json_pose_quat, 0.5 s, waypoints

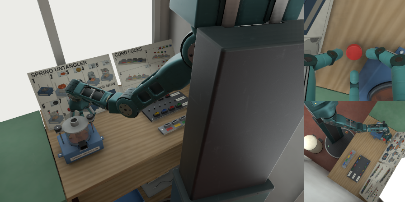R 451 406 56, 0 0 -100, -98 -21 0, 49, tips 0 -33 153, 29 17 152, -28 16 153. Base. Camera -381 247 759, 78 -18 -60, -23 -97 0
{"arm": {"position": [0.451, 0.406, 0.056], "rotation": [0.001, 0.778, -0.629, 0.000], "gripper": 0.049, "thumb": [0.000, -0.033, 0.153], "index": [0.029, 0.017, 0.152], "middle": [-0.028, 0.016, 0.153]}, "base": [0.000, 0.000, 0.000]}

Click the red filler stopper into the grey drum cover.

{"arm": {"position": [0.452, 0.405, 0.037], "rotation": [-0.003, 0.783, -0.622, 0.000], "gripper": 0.050, "middle": [-0.030, 0.017, 0.153]}}
